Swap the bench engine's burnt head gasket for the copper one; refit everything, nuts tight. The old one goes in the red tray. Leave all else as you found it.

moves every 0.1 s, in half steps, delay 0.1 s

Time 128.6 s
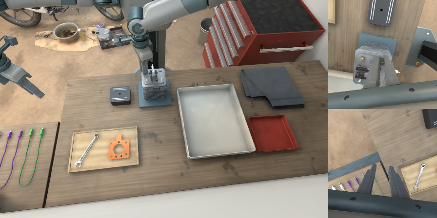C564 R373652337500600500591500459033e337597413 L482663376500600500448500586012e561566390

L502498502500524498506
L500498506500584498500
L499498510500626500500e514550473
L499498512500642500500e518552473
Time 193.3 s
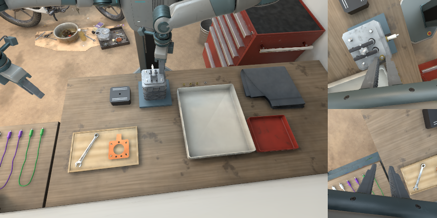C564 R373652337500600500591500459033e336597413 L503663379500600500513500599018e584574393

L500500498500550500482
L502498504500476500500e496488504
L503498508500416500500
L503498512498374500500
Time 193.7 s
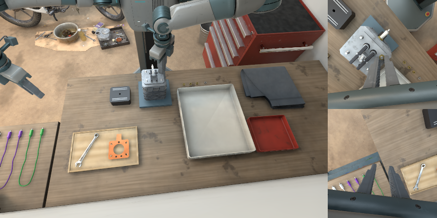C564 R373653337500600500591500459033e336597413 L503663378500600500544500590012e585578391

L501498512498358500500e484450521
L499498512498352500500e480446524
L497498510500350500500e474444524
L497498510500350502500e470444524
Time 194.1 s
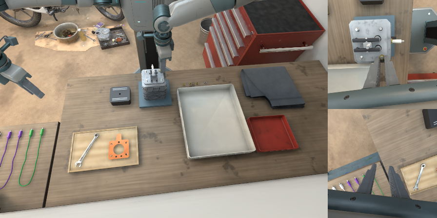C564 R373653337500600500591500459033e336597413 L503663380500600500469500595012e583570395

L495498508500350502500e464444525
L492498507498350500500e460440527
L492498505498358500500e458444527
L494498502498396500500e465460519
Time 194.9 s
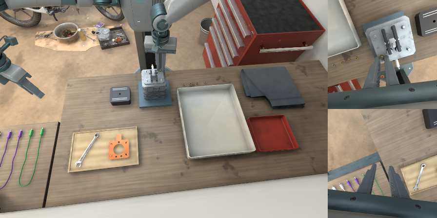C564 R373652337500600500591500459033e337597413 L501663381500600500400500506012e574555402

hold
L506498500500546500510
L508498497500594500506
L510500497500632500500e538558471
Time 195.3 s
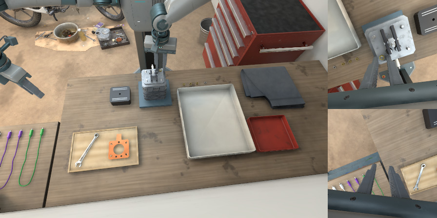C564 R373653337500600500591500459033e337597413 L501663381500600500401500517022e574556401

L512500497500644500500e538560471
L510498495500648500500e534560471
L508498495500648500500e530560472
L506498494500650500500e526560472
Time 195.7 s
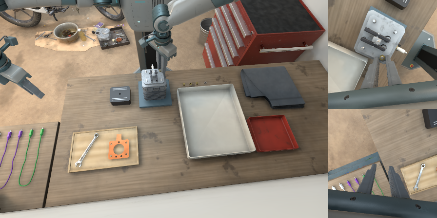C564 R373652337500600500591500459033e337597413 L503663380500600500443500582018e580565397

L504500494500650500500
L502500494500650500500
L500500494500642500500e512552477
L500498496500602500500
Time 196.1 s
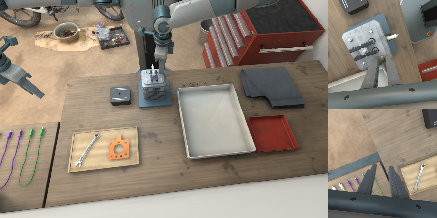C564 R373653337500600500591500459033e336597413 L503663379500600500513500599018e584574393

L500498498500550500482
L502498504500476500500
L503498508498416500500
L503498510498376500500e487458517
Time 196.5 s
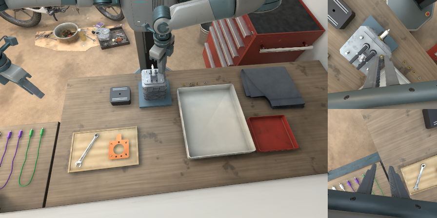C564 R373653337500600500591500459033e336597413 L503663378500600500544500590012e585578391

L501498512500358500500e484448521
L499498512500352502500e480446524
L497498510500350500500e474446522
L497498510500350500500e472446524
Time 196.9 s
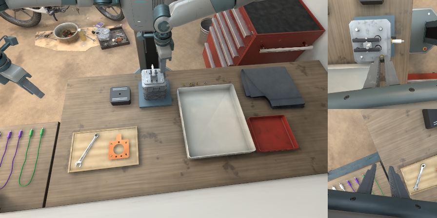C564 R373652337500600500591500459033e336597413 L503663379500600500479500598012e583570394

L495498508500350500500e466444525
L492498507498350500500e462442527
L492498505498358500500e458444527
L496498502498396500500e467460519
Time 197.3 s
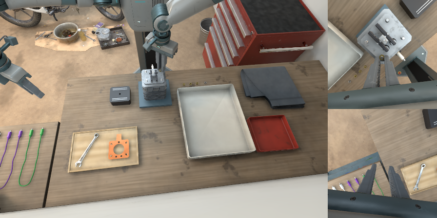C564 R373652337500600500591500459033e337597413 L502663381500600500408500540012e578561399

L498498500498450500510
L504498500498524500506
L508498499500584500500
L510498499500626500500e536554473
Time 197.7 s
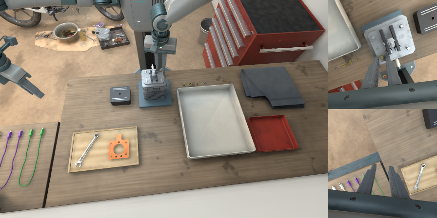C564 R373653337500600500591500459033e337597413 L501663381500600500402500518018e575557401

L512500497500642500500e536560471
L510498495500648500500e532560472
L508498495500648500500e528560472
L506498494500650500500e524560472
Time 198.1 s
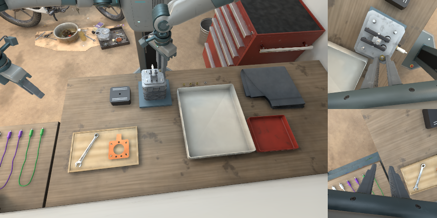C564 R373652337500600500591500459033e337597413 L503663380500600500443500582018e580565397

L503500492500650500500
L501500492500650500500
L502500494500642500500e510552477
L500500498500602500500
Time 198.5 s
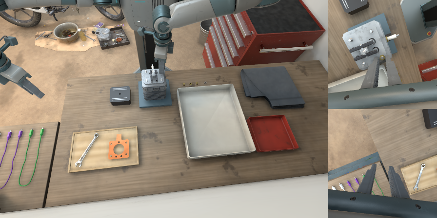C564 R373653337500600500591500459033e336597413 L503663378500600500523500597018e584575393

L500498500498550500482
L502498504498476500500
L503498508500416500500
L503498510500376500500e489458517
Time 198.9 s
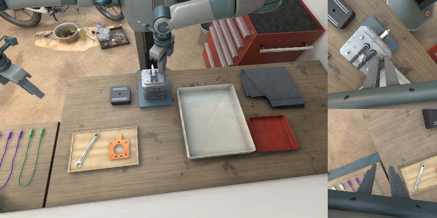C564 R373653337500600500591500459033e336597413 L503663378500600500544500590012e585578391

L501498512500358500500e486448521
L499498512500352500500e478446522
L497498510500350500500e476446522
L497498510498350500500e472444524
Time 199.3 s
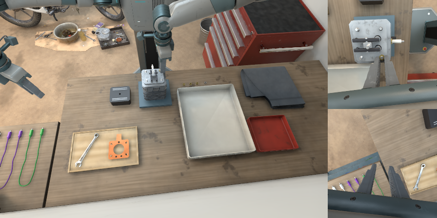C564 R373652337500600500591500459033e336597413 L503663380500600500469500595012e583571394

L495498508498350500500e466444525
L492498507498350500500e462442527
L492498505498358500500e458444527
L494498502498396500500e467458521
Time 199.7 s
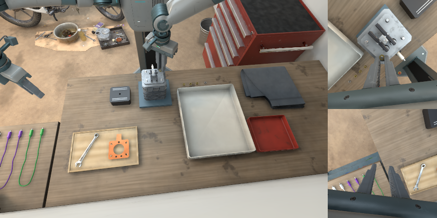C564 R373653337500600500591500459033e337597413 L502663381500600500408500540012e578561398

hold
hold
L502498500
hold
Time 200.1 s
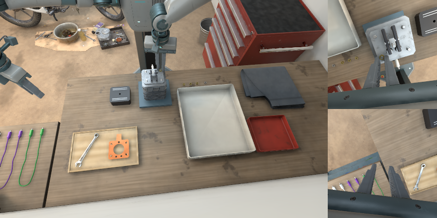C564 R373652337500600500591500459033e337597413 L501663381500600500400500506012e574556401

L502498500500500500500
hold
hold
L506498500500548500510
L508498497500594500506
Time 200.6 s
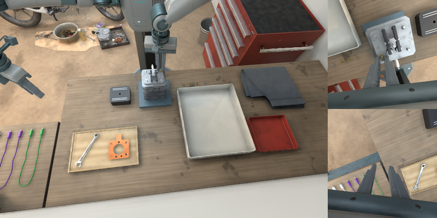C564 R373652337500600500591500459033e337597413 L501663381500600500400500505012e574556401

L510498497498632500500e538556471
L512498497500644500500e536558471
L510498497500648500500e532558472
L508498495500650500500e528560472
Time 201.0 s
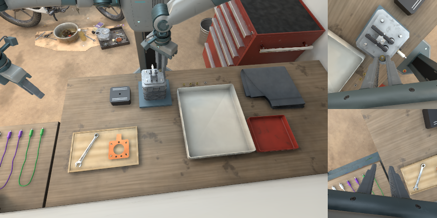C564 R373652337500600500591500459033e337597413 L503663380500600500427500568018e579563398

L506500494500650500500e524560472
L503500492500650500500
L503500492500650500500
L501498492500642500500e510552477
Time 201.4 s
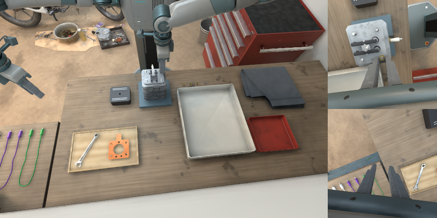C564 R373653337500600500591500459033e336597413 L503663379500600500492500600018e584572394

L502498496500602500500
L500498500498550500482
L500498506498476500500
L503498508500416500500
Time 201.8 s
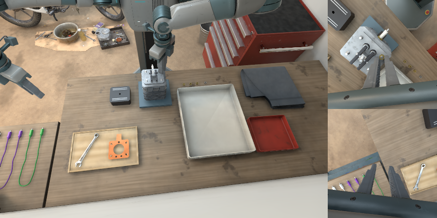C564 R373653337500600500591500459033e336597413 L503663378500600500552500585012e585579391

L503498512500374500500e487460517
L501498512500358500500e484450521
L499498512500352500500e478446522
L497498510500350500500e476446522
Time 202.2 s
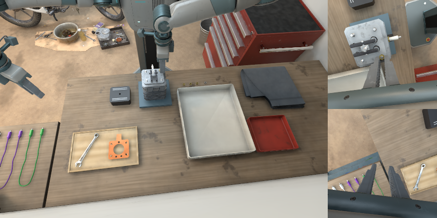C564 R373652337500600500591500459033e336597413 L503663379500600500489500599012e584573393

L495498510498350502500e472444524
L493498509498350500500e466444525
L492498507498350500500e462442525
L492498505498358500500e458444525
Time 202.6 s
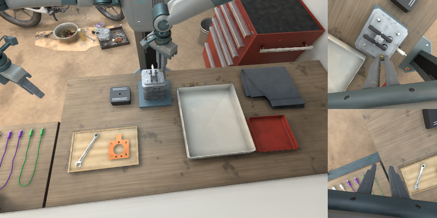C564 R373652337500600500591500459033e337597413 L502663381500600500419500558012e580564397

L494498502498396500500e467460519
L498498500498450500510
L504498498500524500506
L508500499500584500500e525538480
